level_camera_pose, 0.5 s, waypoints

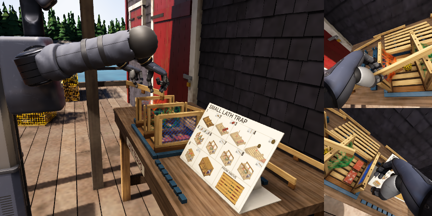R -21 217 1083, -2 100 4, 94 1 35, 29, tips 15 25 124, 23 69 125, 7 69 125, -10 40 66, -22 39 60. L -138 256 1403, 20 97 -11, -78 9 -61, 4, tips 15 -37 125, 24 -56 125, 7 -55 126, -10 -43 55, -22 -41 51. Base. Camera 545, 0 27 96, 100 -2 0
R495554521498600504594501535029t500500500i500500500m500500500r500500500l500500500 L466564601520597489422509439004t500500500i500500500m500500500r500500500l500500500 B500500500

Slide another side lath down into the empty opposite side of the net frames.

R490555538497600506594500535029r500500499 L474565582517597484409510461000t502478492i497510496m499511494r500501500l501500501
